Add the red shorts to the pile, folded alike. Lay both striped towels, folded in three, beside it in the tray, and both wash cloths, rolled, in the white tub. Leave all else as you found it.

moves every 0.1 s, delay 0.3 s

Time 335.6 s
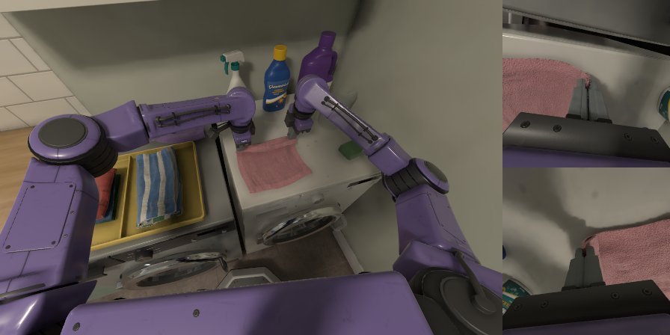C555 R537625376494598519528520406004e595589304 L488625362495598520472480594006e424557302 E495555

L500500500
hold
R500500500502500501500 L500500500502500501500
R500500500506500502500 L500500500505500502500
R500501500511500503500e512510489 L500500500510500503500
R500501501516500505500 L500500500516500504500
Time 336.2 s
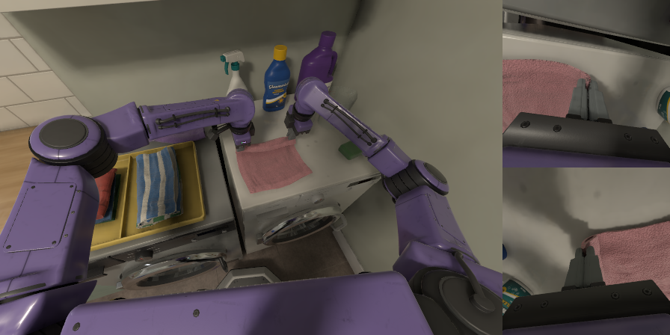C555 R537625376494598520528521406004e595590304 L488625362494598521472479594006e424557302 E495555

R500501501519501506500e525507480 L500501499519500506500e497491498
R500501500521500506500 L500502499521500506500
R500502499521500506500 L501502499521500506500
R500503499522500507500 L501503499521500506500
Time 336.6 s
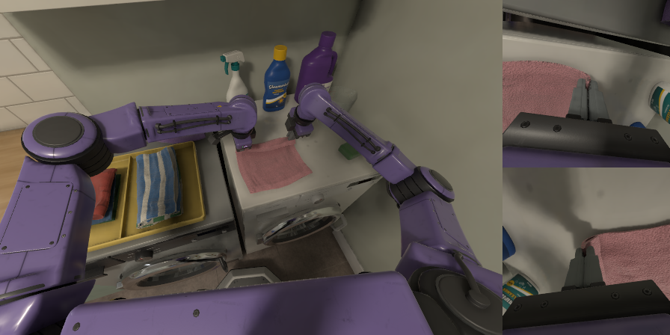C555 R537626377489592537526539412004e600593299 L488625362489592537474461588006e423554301 E495555

R500503499522500507500 L501503498521500507500
R500503498522500507500 L501503497521500507500e512496501
R500504497521500506500 L501504497521500506500
R501505496519500506500 L501505496519500505500
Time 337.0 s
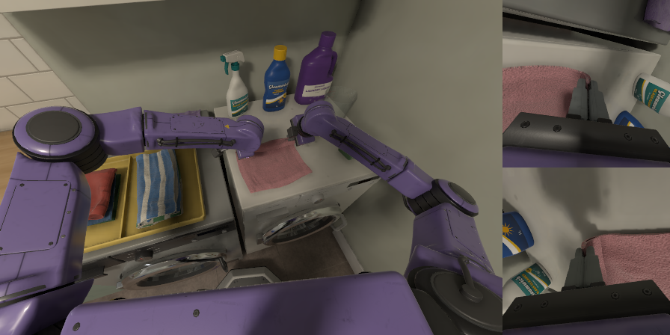C555 R538627377483579559522561424004e609594291 L488626362482579558477439576006e425551301 E495555

R501507496518500505500 L501507495518500505500
R502508495517500505500 L502508494517500505495
R502508493516500504500 L502509494516500505500
R502507492514500504500e509508480 L502508493513500504500
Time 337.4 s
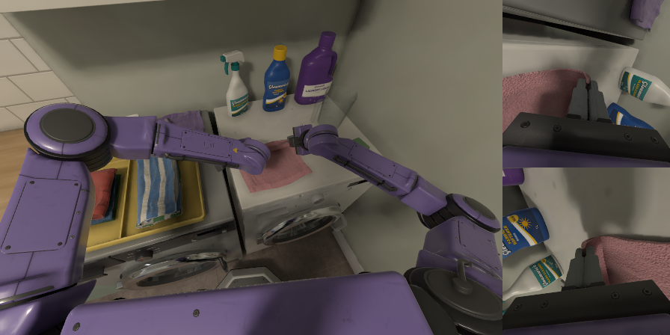C555 R538628376479565573518576437004e615596283 L488628361478565572481424563006e430551302 E495555

R502506491510499503500 L502506492510500503500
R501506491 L502505491
R502505491 L502505490
R503505490501500500500 L503505489
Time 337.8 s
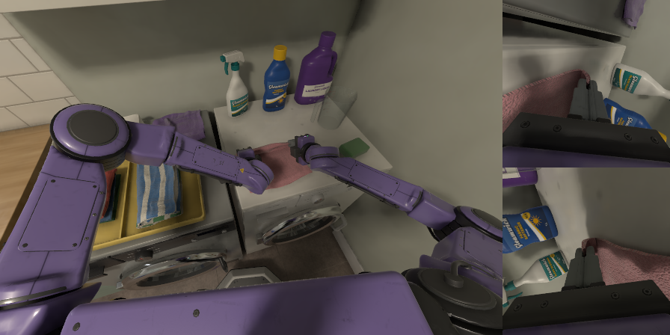C555 R538631373475551582514586451004e618598277 L489631358475551582485414549004e436552302 E495555

R503503490 L503504490
R503503491 L503502492e501503501
R502501494 L502501494
hold
